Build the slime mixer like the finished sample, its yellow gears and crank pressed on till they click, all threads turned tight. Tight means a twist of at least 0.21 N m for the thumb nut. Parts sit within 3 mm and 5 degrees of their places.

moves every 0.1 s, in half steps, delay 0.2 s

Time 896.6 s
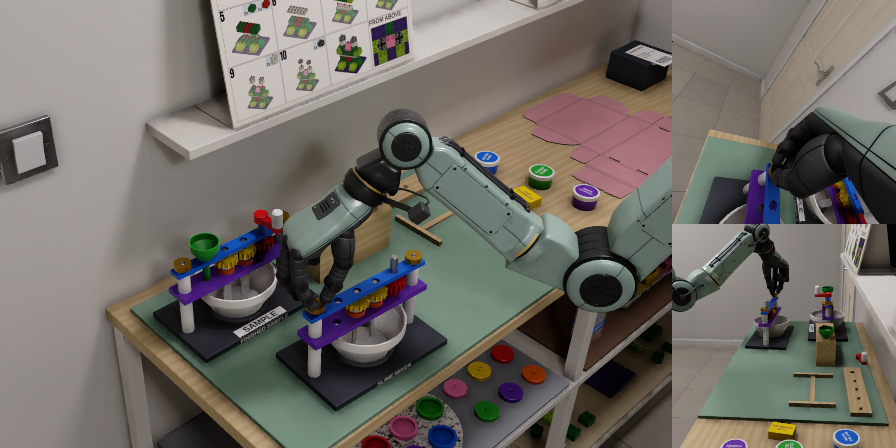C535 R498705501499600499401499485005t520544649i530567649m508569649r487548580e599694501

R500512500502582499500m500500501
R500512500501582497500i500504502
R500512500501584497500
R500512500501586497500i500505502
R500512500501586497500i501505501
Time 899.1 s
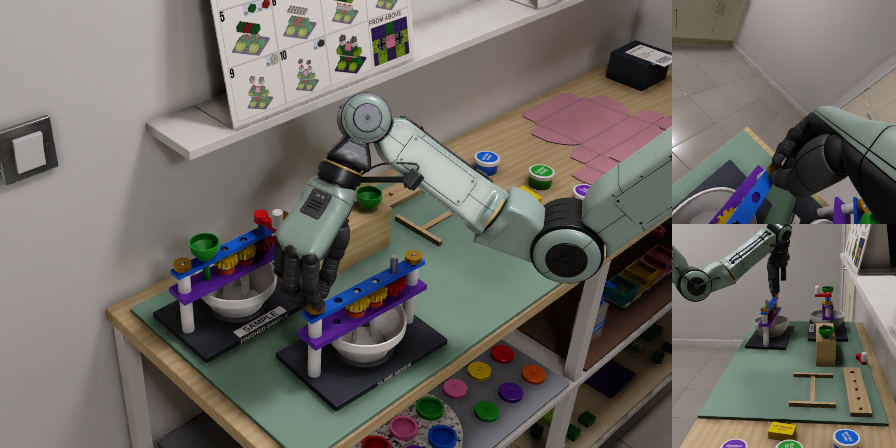C535 R498705501499600500437499422005t520544649i530568650m508569649r487548580e588686510

R503512501501586497500
R500512500502584499500i500502501
R500512500502584499500i500503501
R500512500502584499500
R501512502502582499500i501504501
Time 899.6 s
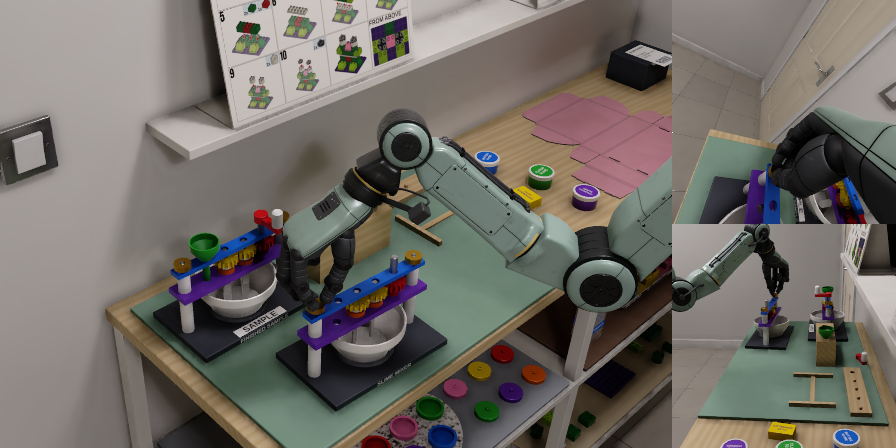C535 R498705501499600500401499485005t520544649i530567650m508569649r487548580e599694501

R498512501502582499500
R498512501501584497500i501504501
R500512500501584497500
R500512500501584497500m500500501
R500512500501586497500i500505502
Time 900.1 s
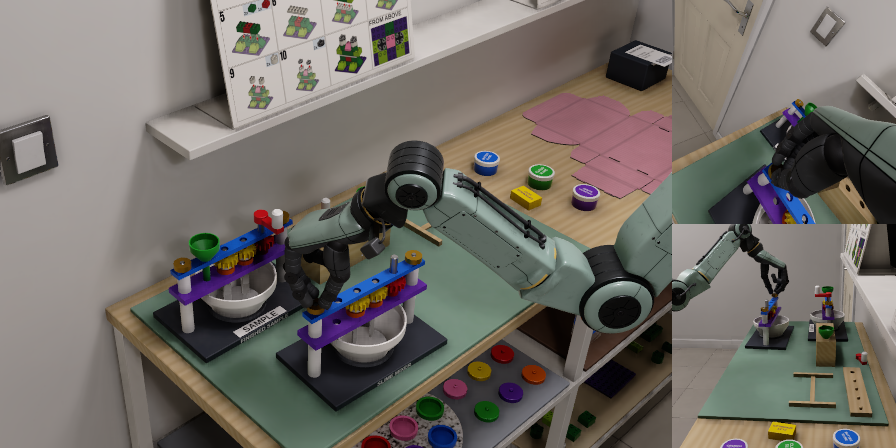C535 R498705500499600499418500557005t520544649i531567649m508569649r487548580e598693492

R500512500502578499500
R500512500503546498500
Ri501505502
Rm500501501
R502512503499502498500i501506502
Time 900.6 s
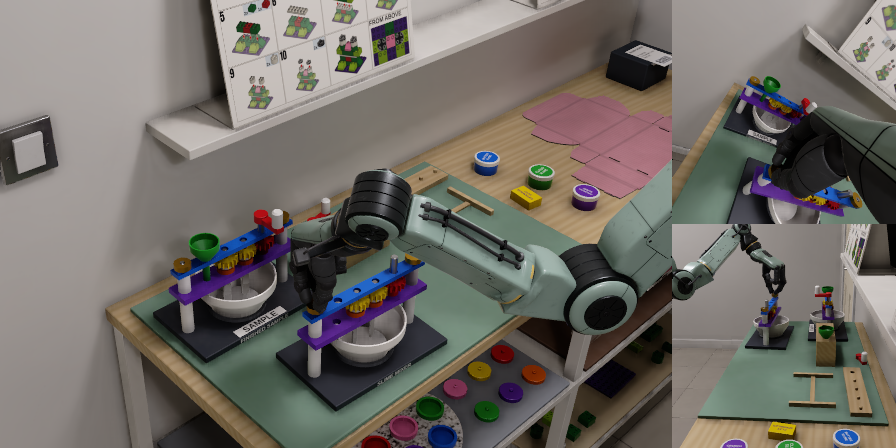C535 R497705500499600501457499590005t520544649i530567650m508568650r487548580e590688486

hold
R501510502i501506501m500502500
R501502502
R502496503499490498500i501506501
R500496504499458498500
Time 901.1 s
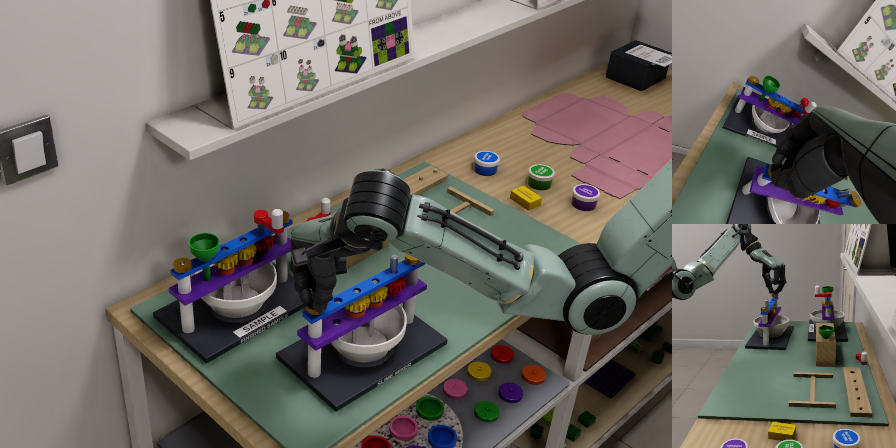C535 R498705500500600501457499590006t520544649i531569650m508569650r487548580e590688486

R502498503500428500500i500499500m500499500
R504498502498416501500i499496499
R503498501498416501500
R499498503499418503500
R499500503499418503500i500499500
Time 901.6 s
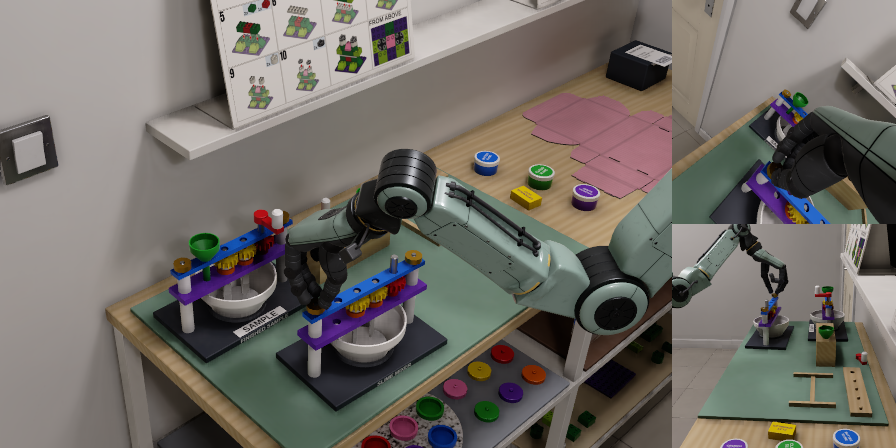C535 R498705501501600501413501549006t520544649i531570650m508569650r487548580e599694493

R499500503498418501500i500499500
R499498503498420501500
R499498503498418501500
R499500503497416499500
R498498501497416499500
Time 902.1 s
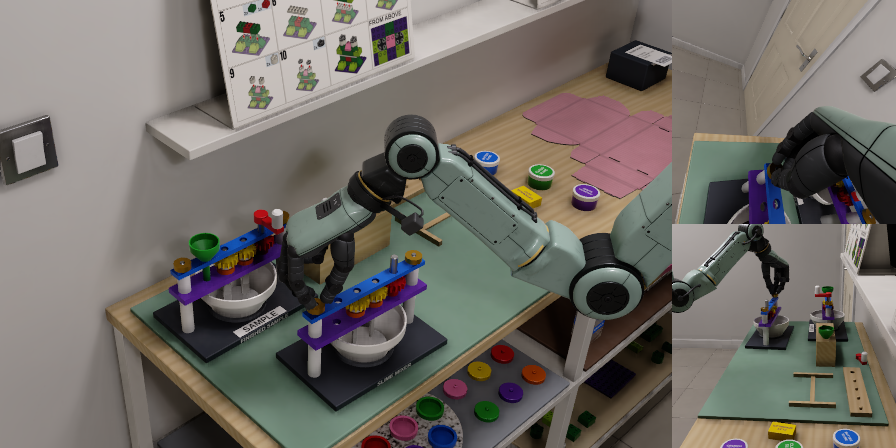C535 R498705501500600501404500473006t520544649i530569650m508569650r487548580e598693502

R497498502497416499500
R497500502497428499500
R499508503498460501500
R502512499500502500500
R502512499501548497500
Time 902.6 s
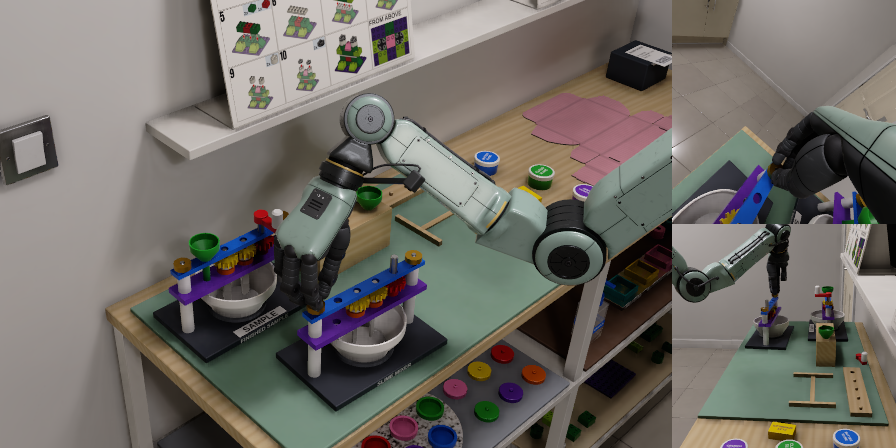C535 R498705502499600500440499420005t520544649i530568650m508569650r487548580e587685510

R503512501501576497500
R503512501499584498500
R502512499499584498500i501502501
R502512499502584499500
R502512499502584499500
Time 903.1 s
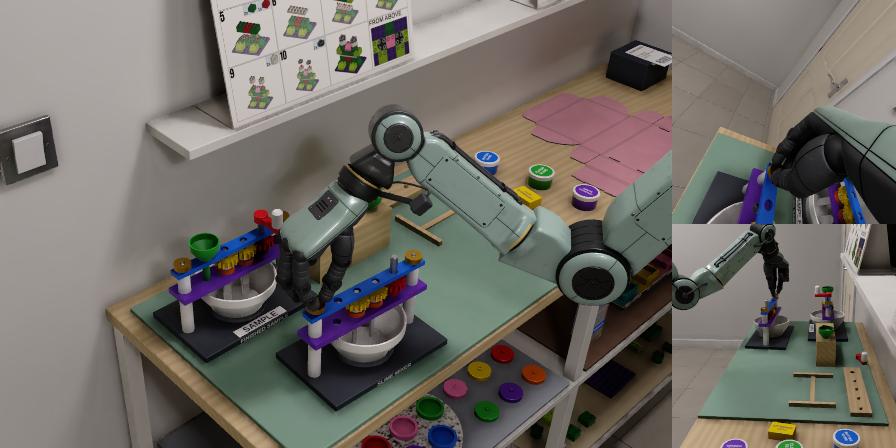C535 R498705501499600499405499469005t520544649i530567649m508569650r487548580e598693503

R502512499501584497500i501503501
R502512499501582497500
R500512500501582497500i500504501
R499512498501582497500
R499512498501584497500
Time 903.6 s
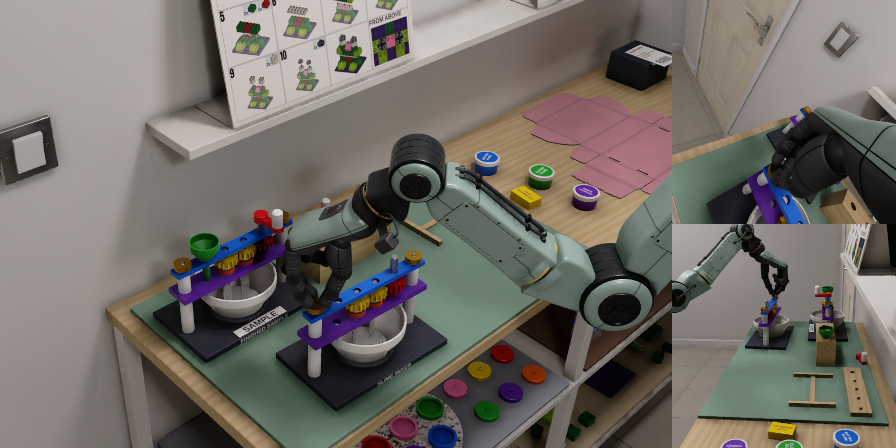C535 R498705501499600499410499544005t520544649i531567649m508569650r487548580e600694494

R499512498501588497500
R499510498501578497500i501504502
R500502500502546499500i501505502
R502496499502506499500
R501496502501460497500
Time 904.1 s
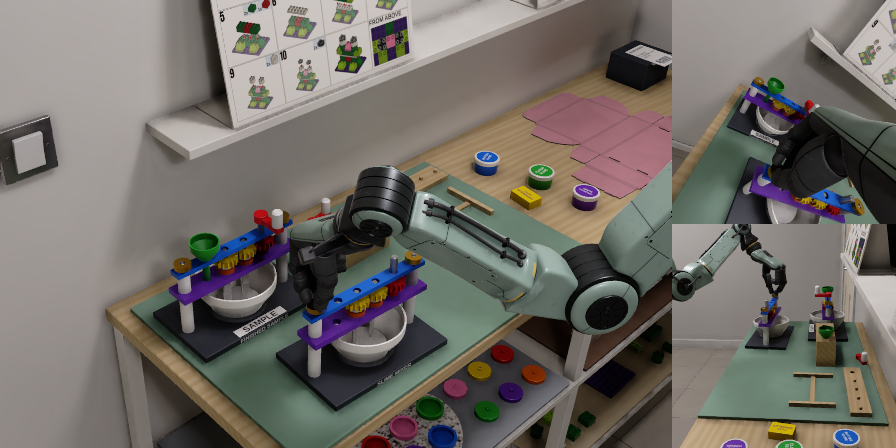C535 R498705500499600500456500590005t520544649i530567650m508569650r487548580e590688486

R502498503500428500500i500501500
R503498505498416501500i500497499
R502498503498416501500
R501498502499416503500
R501500502499418503500
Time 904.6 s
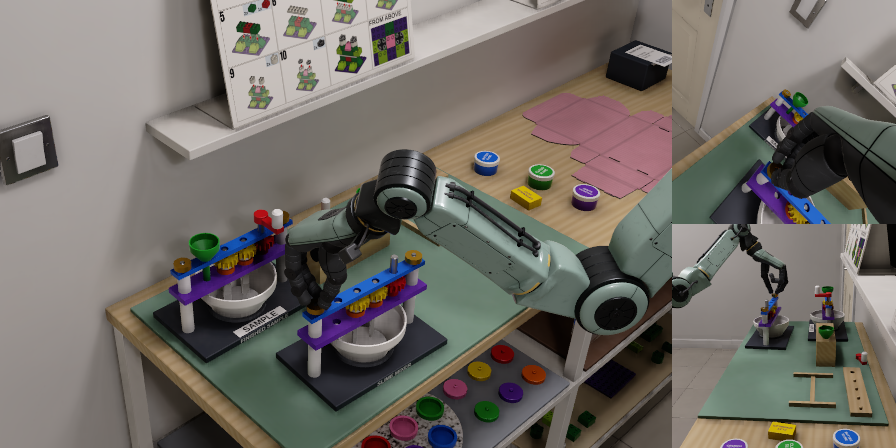C535 R498705501501600500413501549006t520544649i531570650m508569650r487548580e599693493

R499500503498420501500
R499498503498420501500
R499498503498420501500
R499500503497420499500
R498500501497418499500
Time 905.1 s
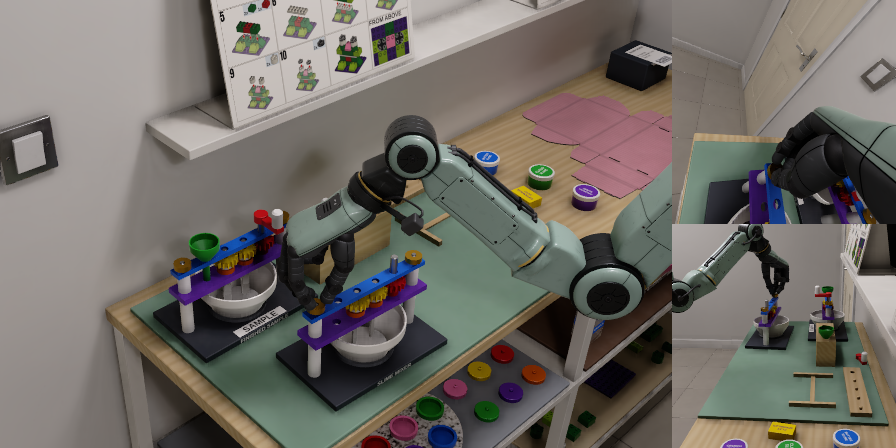C535 R498705501500600501403500474006t520544649i531569650m508569650r487548580e598693502

R497498502497414499500
R498500504498424501500
R499506503498458501500
R502512499499498498500i499499500
R502510499501544497500
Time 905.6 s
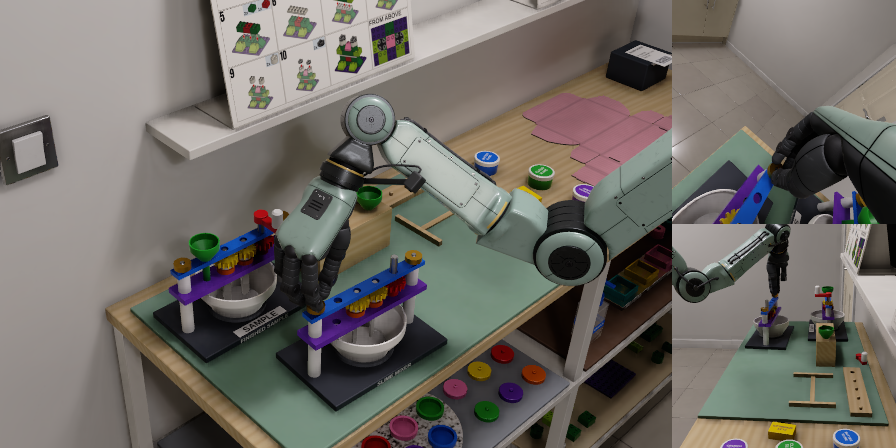C535 R498706502499600500440499420005t520544649i531569650m508568649r487548580e588685510

R504510500501576497500
R504510500499584498500
R502510499499584498500m500502502
R502510499502584499500
R502510499502582499500i500500499
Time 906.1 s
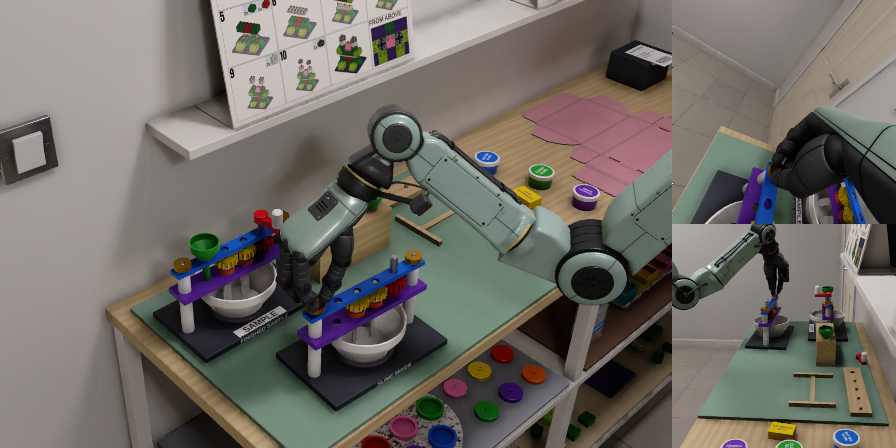C535 R498706501499600500405499468005t520544649i530568650m508568649r487548580e598693503

R502510499499582498500
R502510499499582498500
R501512497501582497500m501503502
R501512497502584499500
R501510497500586500500
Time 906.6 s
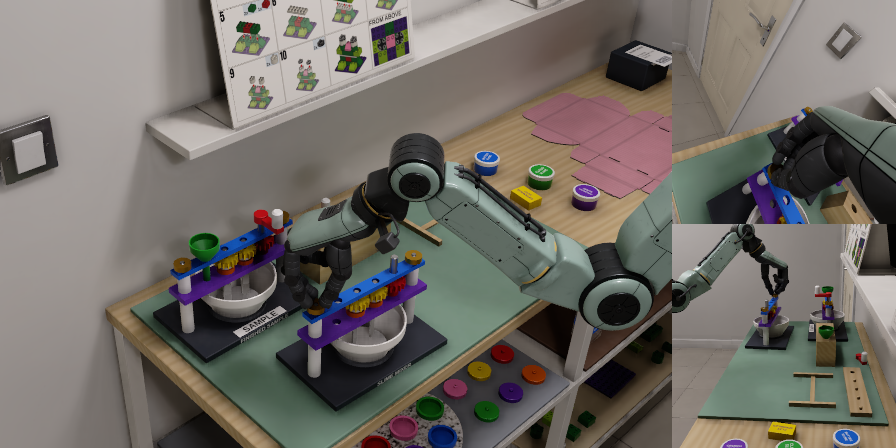C535 R498706501500600500409500542005t520544649i531569649m508567649r487548580e600694494

R501510497499586498500t499499500i500500501m500504503
R499510498499580498500
R499510498502550499500
Rm500504503
hold
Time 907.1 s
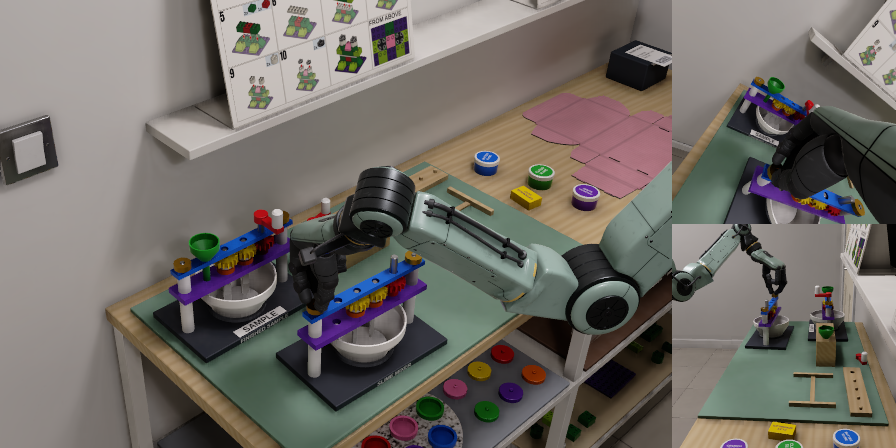C535 R497706501500600501456499590006t519543649i531569650m508568649r487548580e590688486

Rm500505503
hold
R502510499
R502502499
R502496499497492499500m501505503
R501498502497462499500
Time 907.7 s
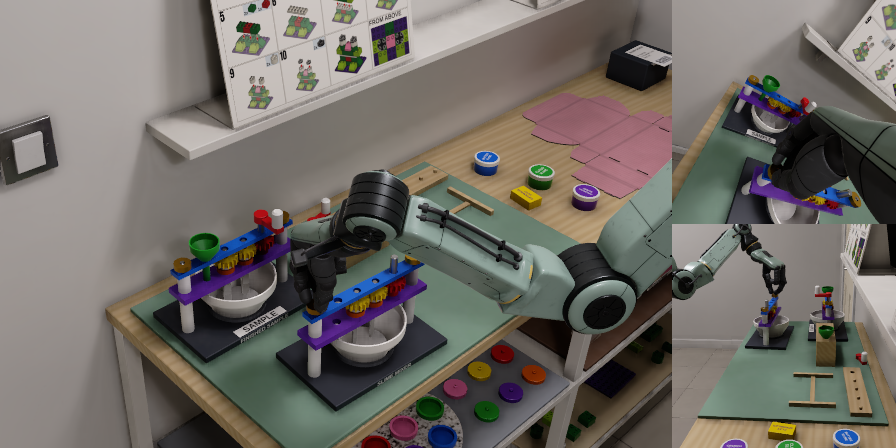C535 R498705500500600501457499590007t519543649i531569650m508569650r487548580e590688486

R502500503498430501500
R502500503499416503500m500503501
R502500503499416503500m500502501
R499500503498418501500m500501500
R498500501498418501500
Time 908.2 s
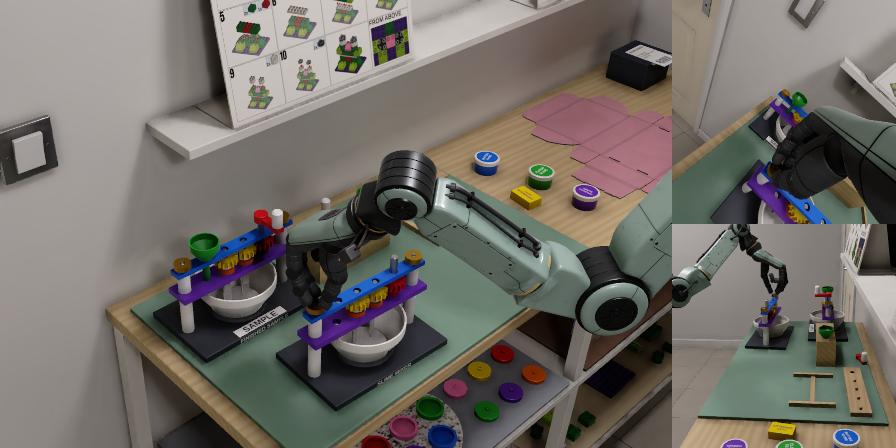C535 R498705501500600501413500550008t519543649i531569650m508571652r487548580e599694492

R499500503498418501500m500500499
R499500503498420501500m500499499
R499500503498420501500
R499500503498420501500m500498500
R499500503498420501500m500499500
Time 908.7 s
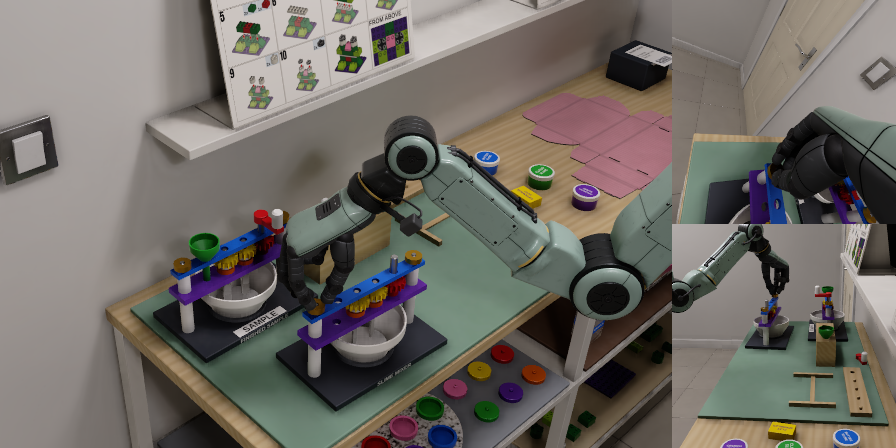C535 R498705501500600501403500475007t519543649i531569650m508570650r487548580e598693502

R499500503497416499500
R499502503499422498500
R498508501499454498500
R500514500499494498500i500500499
R503514501499538498500
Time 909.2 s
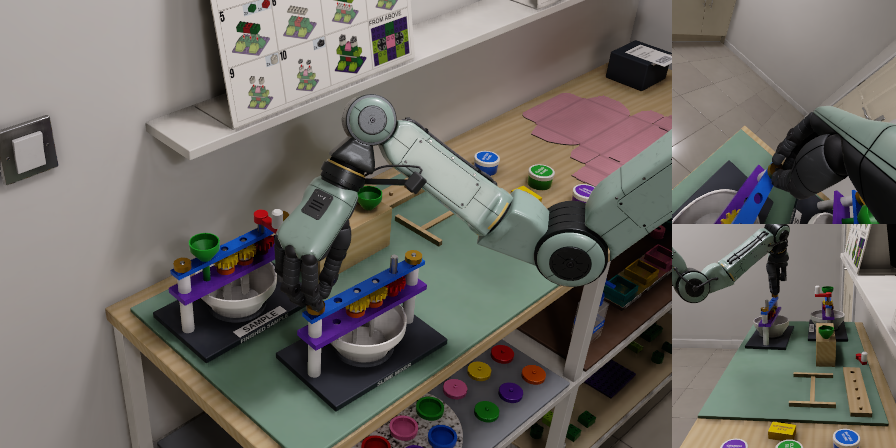C535 R498705501499600500440500420006t519543649i530568650m508569650r487548580e587685510

R503514501501572497500i501501500
R503514501501586497500i501502500m500499500
R503514501502586499500i501502501
R503514498502584499500
R503512498501582497500
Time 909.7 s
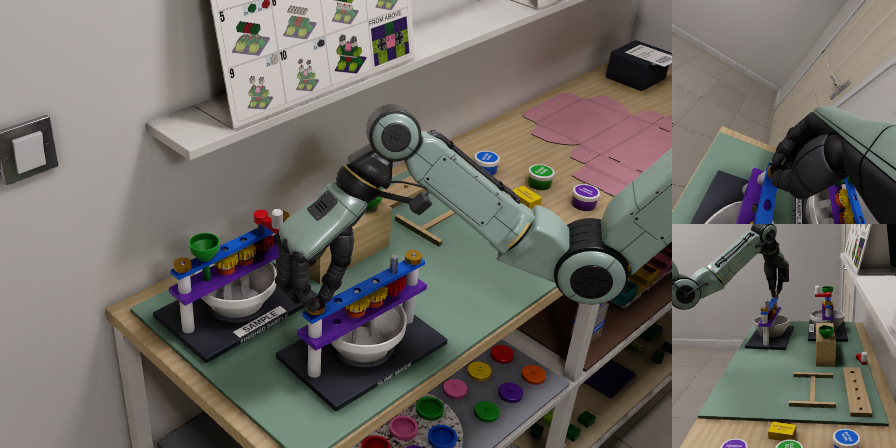C535 R498706501499600500406499467006t519543649i531568649m508569649r487548580e598693503

R502514499501582497500
R502514499501582497500i500503501
R502514499501582497500
R501514497501584497500i500504502
R501514497501584497500m499500501
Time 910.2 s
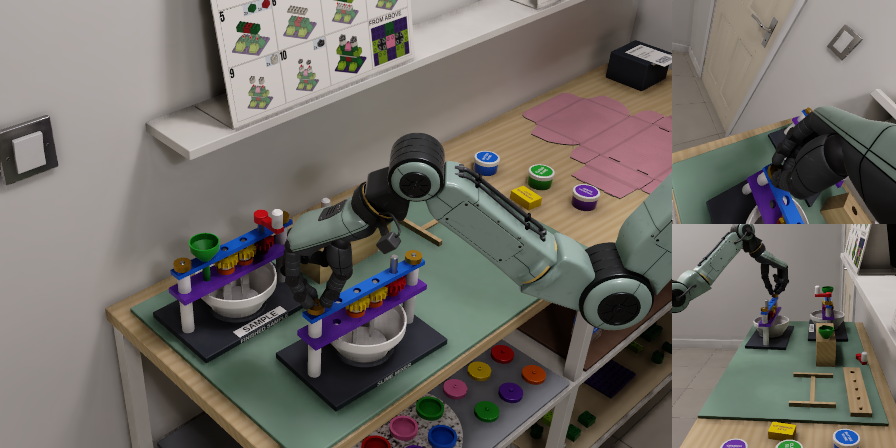C535 R498706501499600500409499541006t519543649i531567649m508568649r487548580e600694494

R499514498501586497500
R500514500501582497500
R500506500501552497500i501505501
R502500499501514497500
R501498502502470499500m501501500
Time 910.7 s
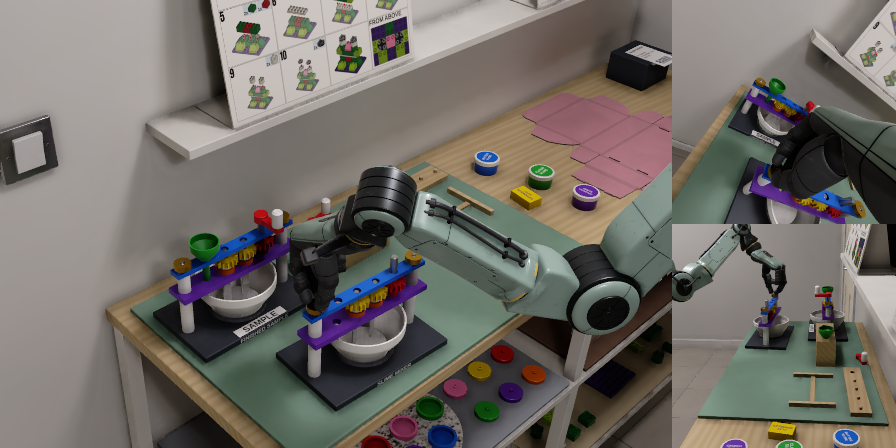C535 R498706500500600500455500589006t519543649i530568650m507568650r487548580e590688486

R502498503500432500500i501503501
R504498502498418501500i500498500
R502498503499418503500i500497499
R500498504499420503500
R499500503498420501500
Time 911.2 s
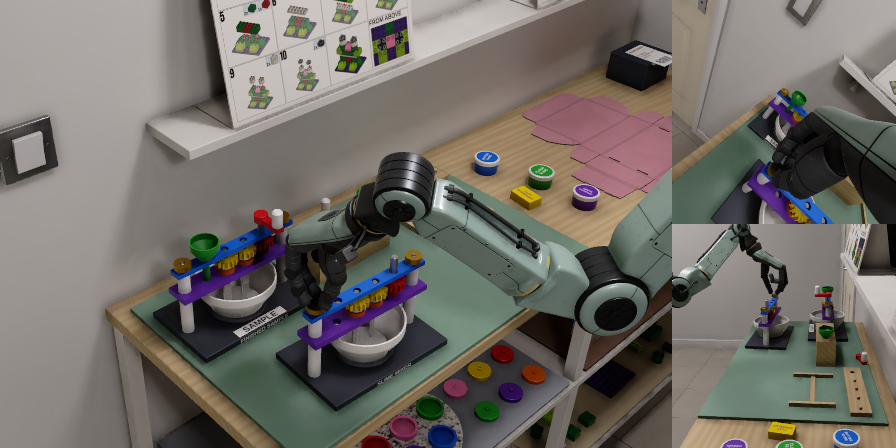C535 R498705501500600501414500552007t519543649i531570651m508569650r487548580e599694492

R501500502498420501500
R501498502498420501500
R499498503498420501500
R498500504498420501500
R498500504498420501500
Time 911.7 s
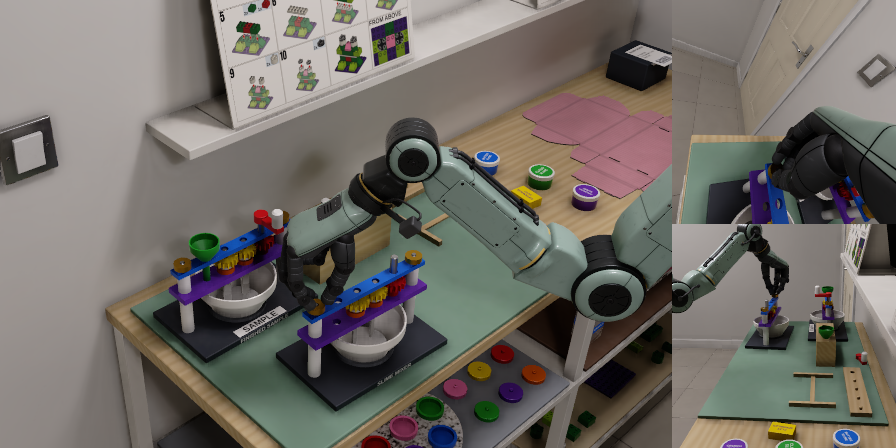C535 R498705501500600501402500478007t519543649i531569650m508569650r487548580e599693502

R499500503499416498500
R499500503499418498500
R499506503497446499500
R498512501498484501500
R502512499500532500500
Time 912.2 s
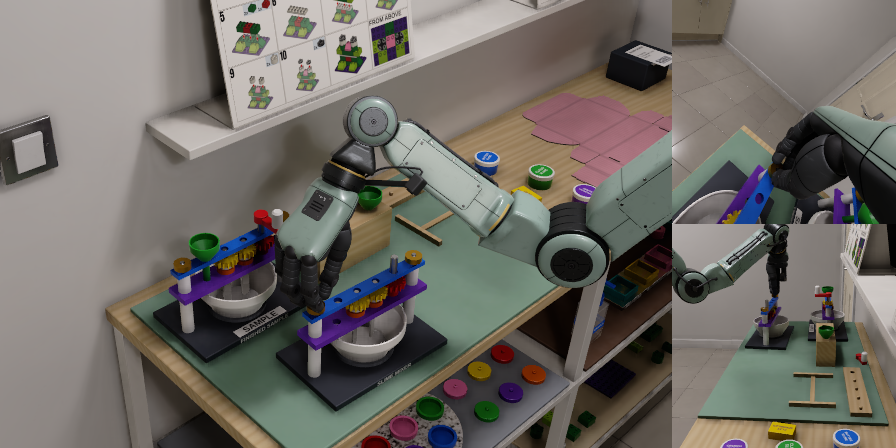C535 R498706502499600500439500420007t519543649i531569650m508568649r487548580e588685510

R503512501501570497500
R502512499501584497500t501501500
R502512499501584497500i499500500
R502512499499584498500i499500500m500502502
R502512499499584498500
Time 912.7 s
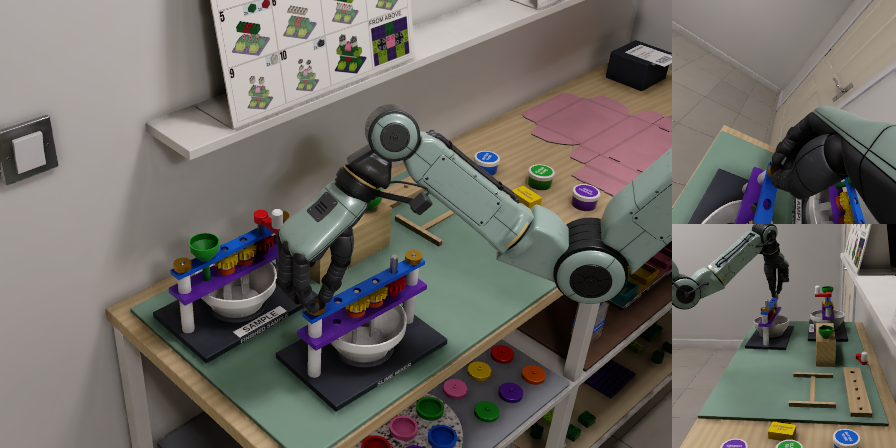C535 R498706501499600500407499464006t519543649i531569650m508567649r487548580e597692504

R502512499501582497500m500503503
R502512499502582499500
R502512499500582500500m500504503
R502512499499582498500t501501499
R501512497501584497500m500505503
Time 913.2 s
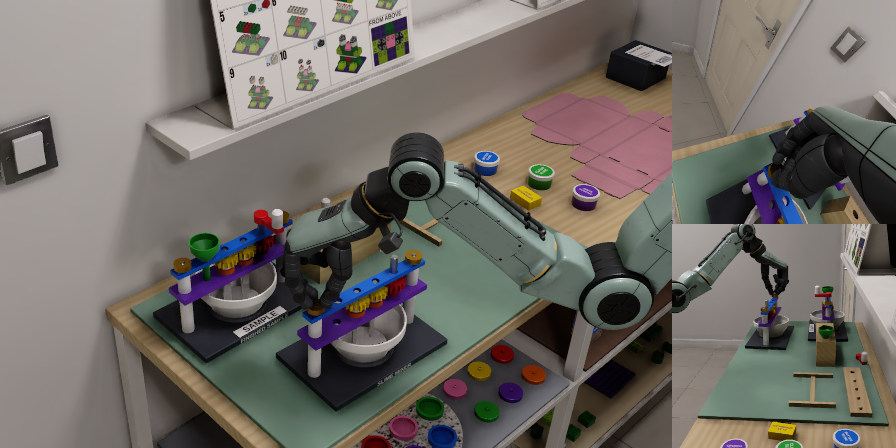C535 R498706501499600500408499538005t519543649i530569650m508567649r487548580e601695494

R499512498501588497500i501500500
R499512498499586498500t500499500
R501512497500560500500m501506504
R502512499t499499501
Rm501506504
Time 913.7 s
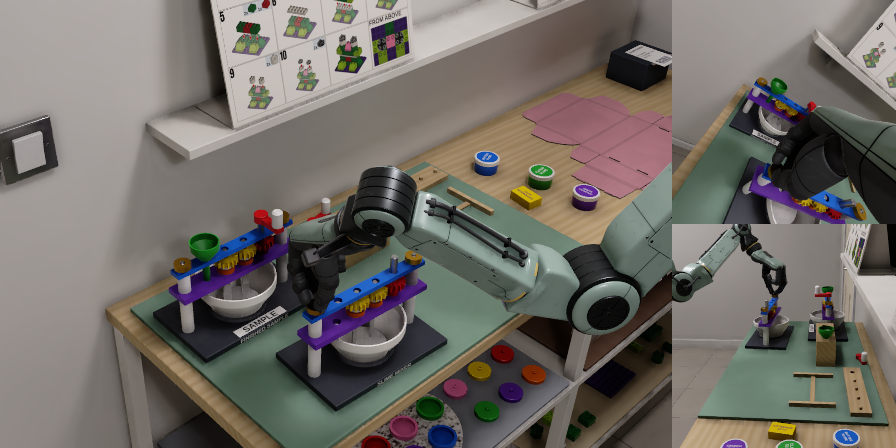C535 R498706501500600500455500589005t520544648i531569650m508567649r487548580e591688486

hold
Rm500507504
R500506500
R500498500499500498500
R501498502500472500500
R501500502498438501500
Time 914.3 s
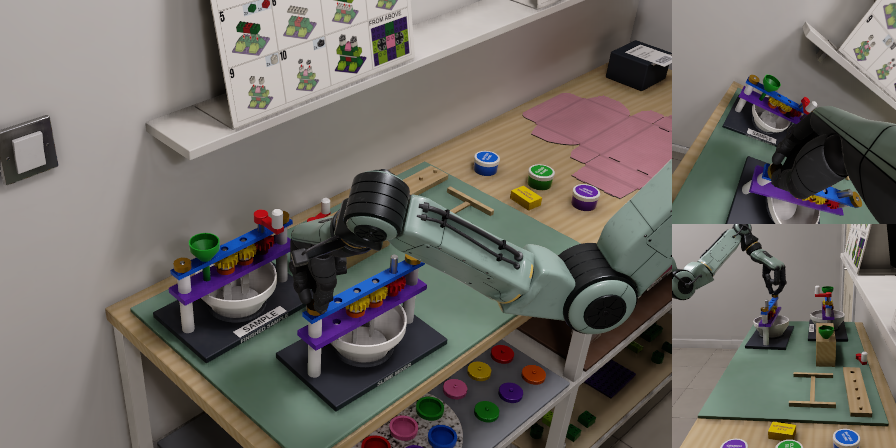C535 R498706500500600500457500590007t519543649i531569650m508568650r487548580e590688486

R502500503498420501500
R503502505499418503500
R500502504499418503500m501503501
R499502503498418501500
R498502501498420501500m501502500
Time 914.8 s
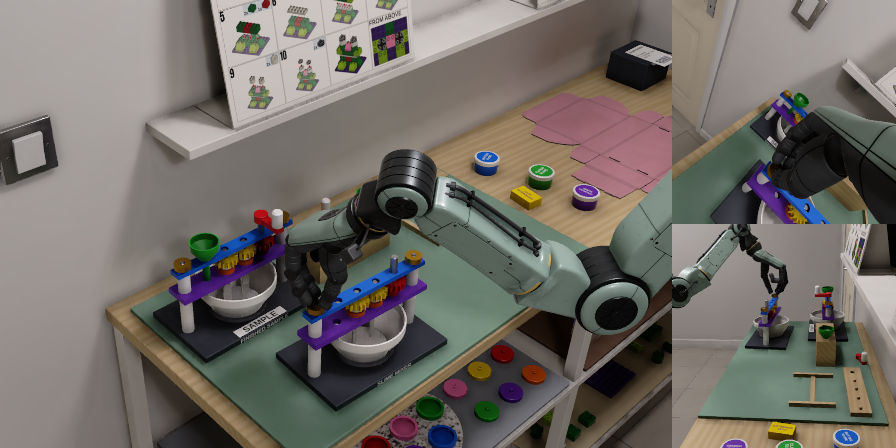C535 R498705501501600501412500548008t519543649i531569650m508571651r487548580e600694494

R499502503498420501500
R499502503498420501500m500501500
R499500503498420501500
R499500503498420501500m500501500
R498500504497418499500m499500500
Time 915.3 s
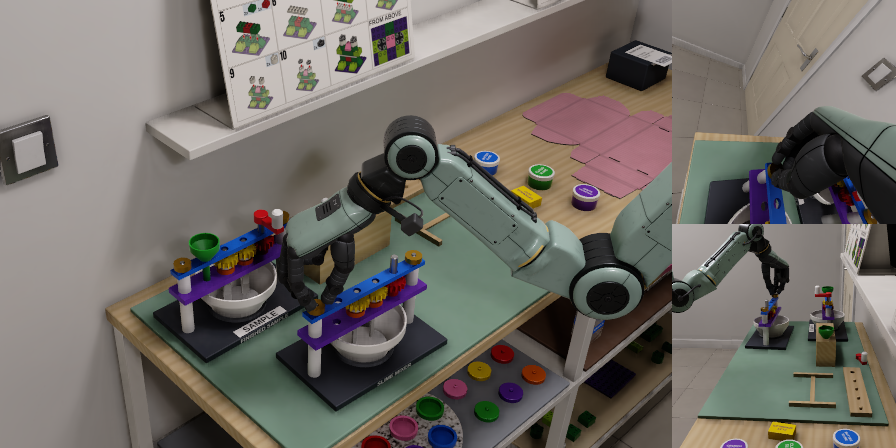C535 R498706501500600501404500474008t519543649i531569650m509571651r487548580e597692503

R497500502497416499500m500499500
R498506501498440501500
R498512501500476500500m500498499
R503514501499522498500
R504512500501562497500m500500501
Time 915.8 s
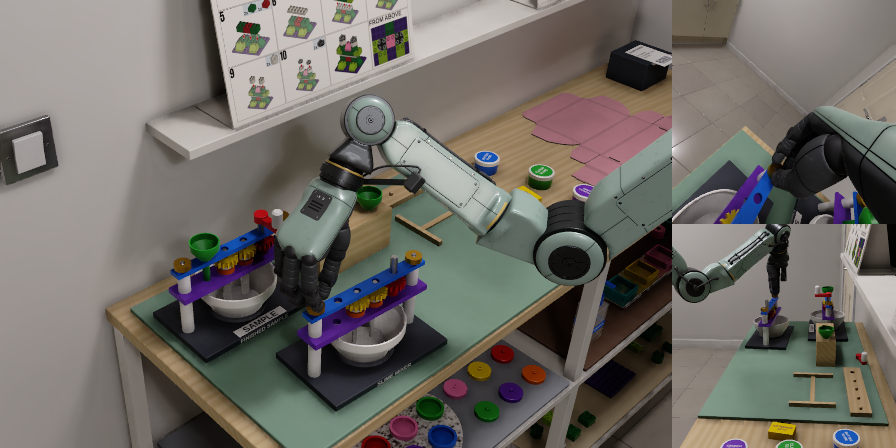C535 R497706501499600500440499420007t519543649i531569650m508569650r487548580e587685510

R504512500501582497500
R504512500499586498500
R504512500499584498500t501501499
R503512498501584497500
R503512498501584497500
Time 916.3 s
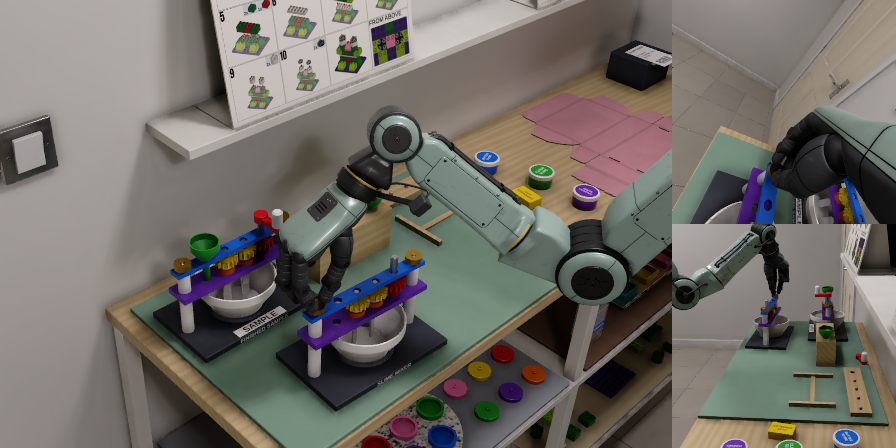C535 R498706501499600499405499468007t519543649i531569650m508568649r487548580e599693502

R503512498501582497500m500501502
R503512498501582497500
R502512496502582499500
R502512496502584499500
R501512497499586498500
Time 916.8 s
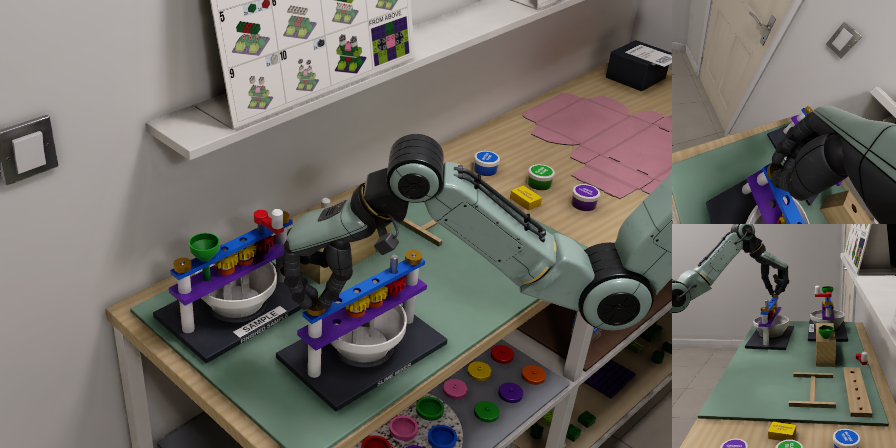C535 R498706501499600500410500543005t520544648i531569650m508568649r487548580e600694493

R500512496499588498500t500499501m500503503
R500506496500566500500
R501500497500530500500
R502498499499486498500m501503502
R500500500500444500500
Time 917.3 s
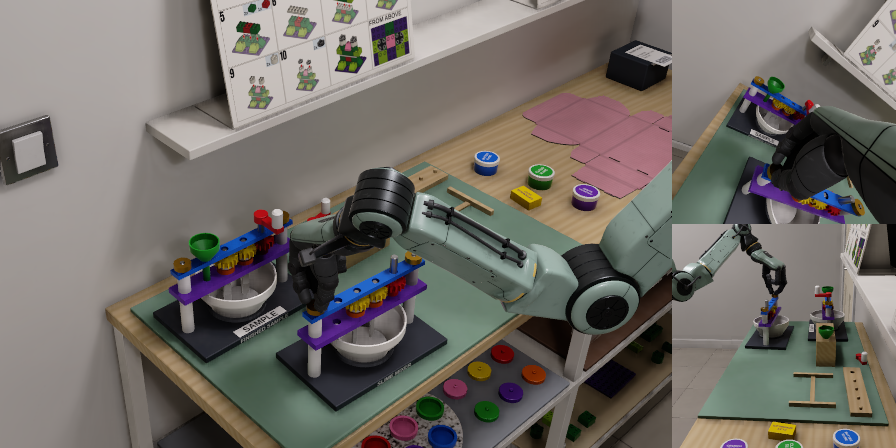C535 R498706501500600500456499590006t520543649i531569650m508568650r487548580e590688486

R501500502500420500500
R502500503499416503500
R500502504499418503500
R500502504498420501500
R499500503498422501500m500503501
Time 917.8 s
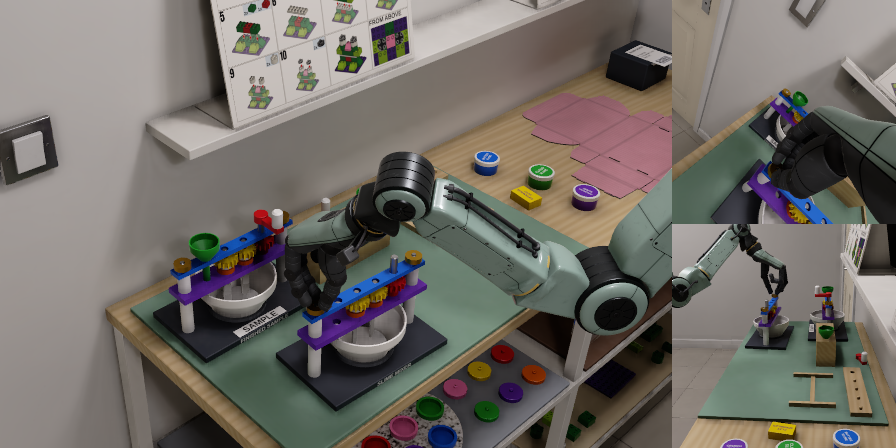C535 R498706501501600501413500550007t520543649i531569650m509569651r487548580e599694493

R499500503498420501500
R499500503498420501500m500503500
R499500503498420501500m500502500
R499500503498420501500
R499500503498418501500
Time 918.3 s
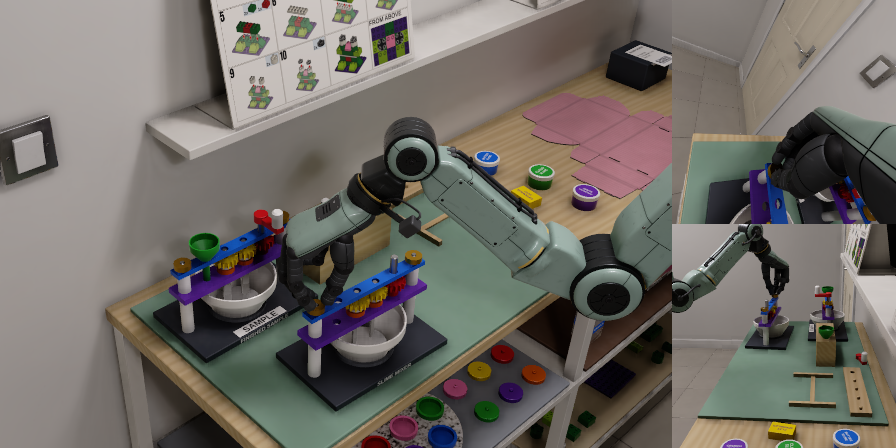C535 R498706501501600501403501477007t520543649i531569650m508570650r487548580e597693503

R498500504497416499500m500499500
R498504504497434499500
R498512501498468501500
R502514499500512500500
R504514500501556497500i500501501
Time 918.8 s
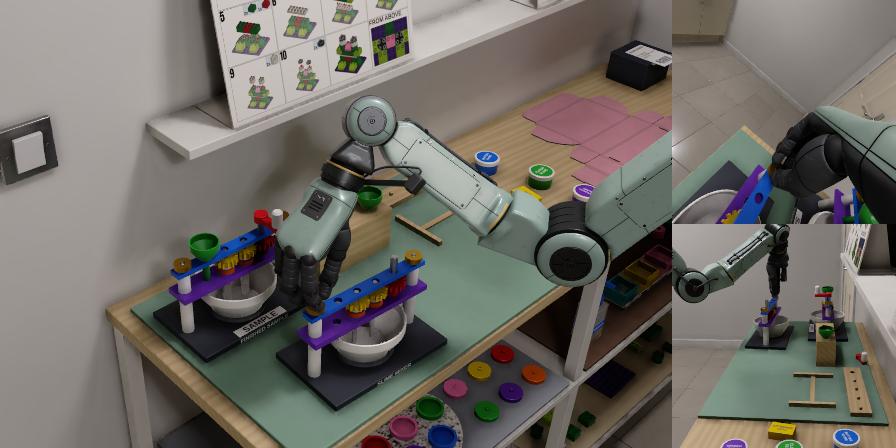C535 R498706502499600500440499420007t520543649i531569650m508569650r487548580e587685510

R503514501501580497500
R503514501501586497500
R503514501502584499500
R502514499502584499500i500503501m500499500
R502514499501584497500
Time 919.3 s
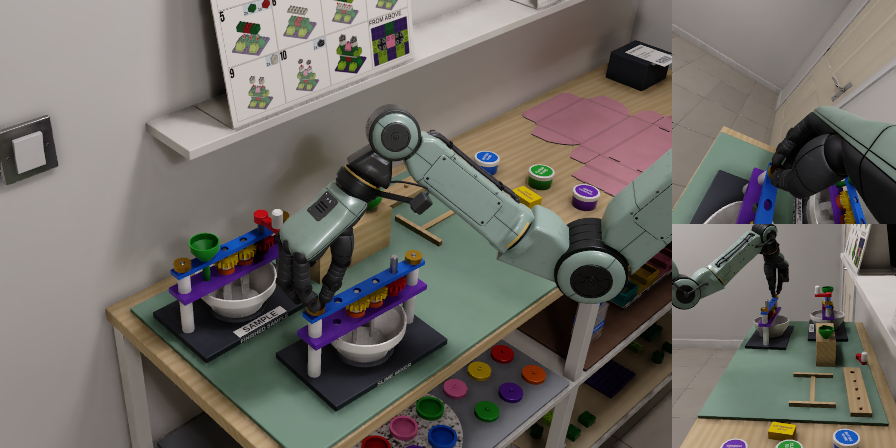C535 R498706501499600499406499465006t520543649i531567650m508569650r487548580e599693503

R502514499501582497500
R502514499502582499500i500504501
R500514500502584499500
R500514500501584497500
R500514500501584497500
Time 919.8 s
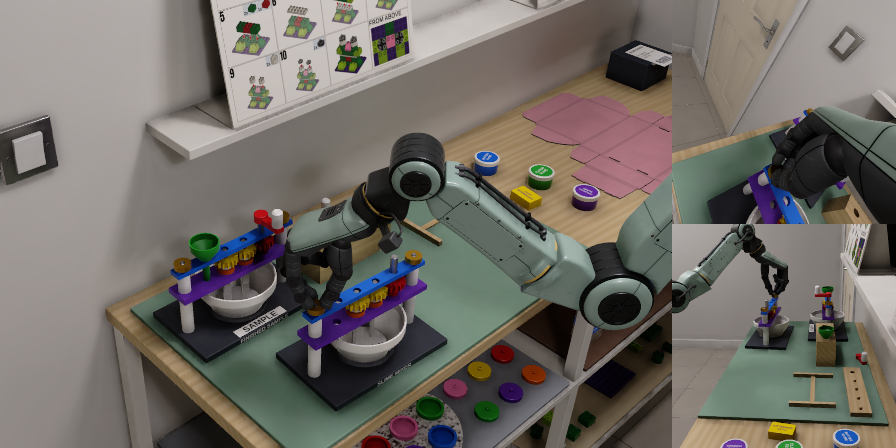C535 R498706501499600500408499540006t520543649i530567649m508568650r487548580e600694493

R500514500501586497500i501504502m500501501
R500514500501572497500
R502514499502540496500i501505502
hold
hold
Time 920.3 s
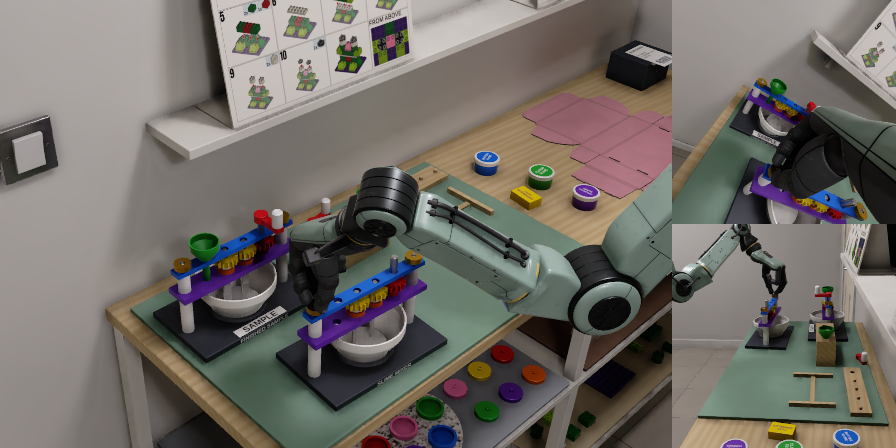C535 R497706500499600500455499590006t520543649i530567650m508568650r487548580e590688486

Ri501506501
R501512502
R501504502
R501500502499484498500
R502500503498450501500i501504502
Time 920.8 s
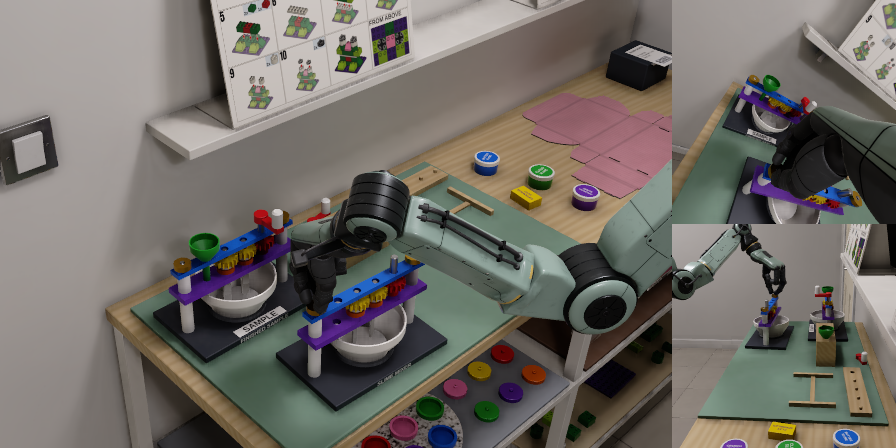C535 R498706500500600501457499590007t520543649i530569650m508569650r487548580e590688486

R502500503498424501500i500498500
R504498502499418503500i500496499
R502498503499418503500m500503501
R499500503499420503500i500498499m500502500
R499500503499420503500
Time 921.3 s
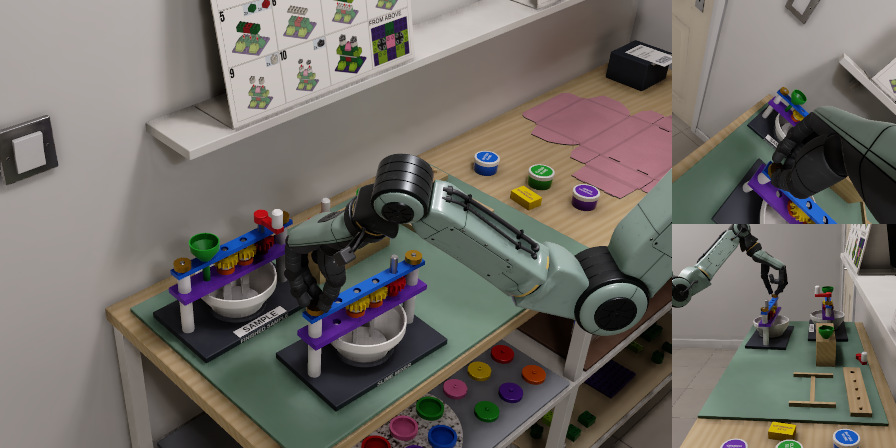C535 R498706500501600500415500553007t520543649i531570650m508568650r487548580e599694493

R500500504498420501500
R500500504498420501500
R499500503498420501500
R499498503498420501500m500500501
R498500504498418501500
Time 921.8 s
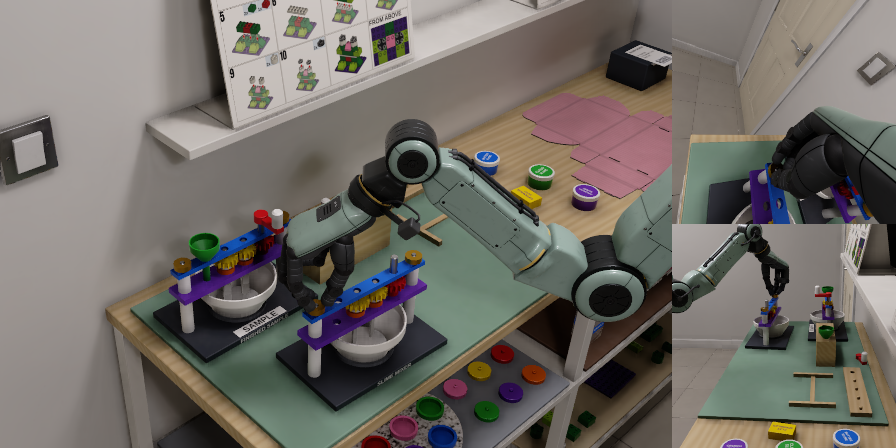C535 R498706501500600501402500479007t520543649i531569650m508569649r487548580e598693502

R498500504498416501500i499499500
R499502503499428498500
R498508501499462498500
R500512500500504500500m501503501
R502510499500548500500
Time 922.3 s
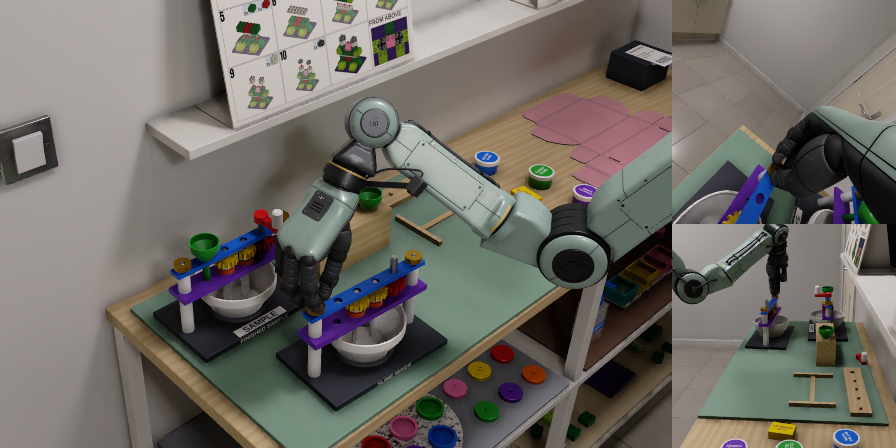C535 R498706502500600500439500421006t520543649i531570650m508567649r487548580e587685510

R502510499499576498500i500499500m501505502
R502510499499584498500
R502510499502586499500m500504503
R502510499502584499500t500501500m500504503
R502510499500582500500t500501499
